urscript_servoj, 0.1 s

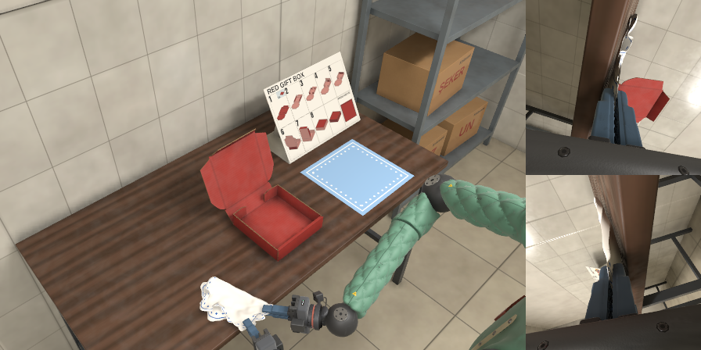R joints 58 28 -105 115 -38 -62 13, 649 129 19, 84 53 -13, -14 -4 -99, 2. L joints 52 58 -101 123 -48 -62 25, 655 196 15, 96 -24 -12, 14 4 99, 2. Torso joints 708. Base. Camera 128 654 1214, 53 -52 -68, -70 -71 0
servoj([1.0050, 0.4875, -1.8312, 1.9996, -0.6646, -1.0863, 0.2253]) # right
rq_move(250) # right
servoj([0.8995, 1.0078, -1.7572, 2.1527, -0.8331, -1.0800, 0.4367]) # left
rq_move(250) # left
set_torso([0.708])
set_base([0.000, 0.000, 0.0000])

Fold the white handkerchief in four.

servoj([1.0452, 0.4891, -1.8204, 2.0292, -0.4953, -1.0754, 0.1787]) # right
rq_move(248) # right
servoj([0.9338, 1.0226, -1.7498, 2.1829, -0.6893, -1.0358, 0.4152]) # left
rq_move(252) # left
set_base([0.000, 0.000, -0.0001])
